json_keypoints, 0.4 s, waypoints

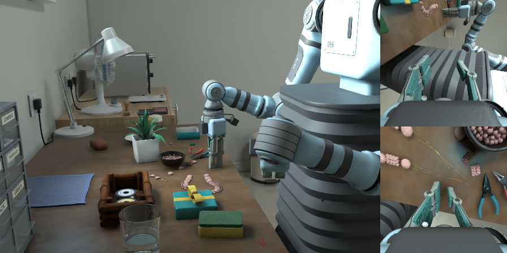R 349 -288 18, 0 0 -100, 28 -96 0, 16. L 282 116 165, -26 -88 -41, -12 -39 91, 60. Camera 534 895 430, -9 -97 -24, -99 10 -2
{"right": {"points": [348.6, -288.3, 137.9, 343.9, -270.9, 17.9, 353.8, -305.5, 17.9]}, "left": {"points": [313.7, 221.0, 213.4, 277.6, 100.3, 201.1, 287.2, 131.5, 128.0]}}

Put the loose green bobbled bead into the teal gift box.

{"right": {"points": [348.2, -288.5, 137.1, 345.1, -275.4, 17.0, 352.3, -301.4, 17.1]}, "left": {"points": [313.9, 220.6, 213.2, 277.3, 100.2, 200.7, 287.1, 131.5, 127.6]}}
